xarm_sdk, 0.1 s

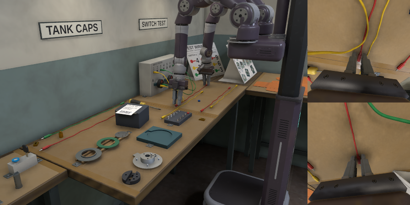R 388 -260 19, 1 -18 -98, 100 3 0, 18. L 374 207 20, -2 17 -98, -100 -4 1, 18. Base. Camera -230 1371 468, 51 -79 -32, -84 -54 -2
right.set_servo_cartesian([387.7, -260.1, 18.6, 179.9, 10.5, 91.6])
right.set_gripper_position(158)
left.set_servo_cartesian([374.1, 207.3, 20.4, 179.4, 10.0, -87.9])
left.set_gripper_position(158)
base.move(0.0, 0.0, 0.0)

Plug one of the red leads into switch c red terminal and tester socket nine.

right.set_servo_cartesian([387.7, -259.9, 14.5, 179.8, 10.5, 91.7])
left.set_servo_cartesian([375.6, 207.7, 17.8, 179.6, 10.0, -88.0])
base.move(-0.1, 0.0, 0.0)
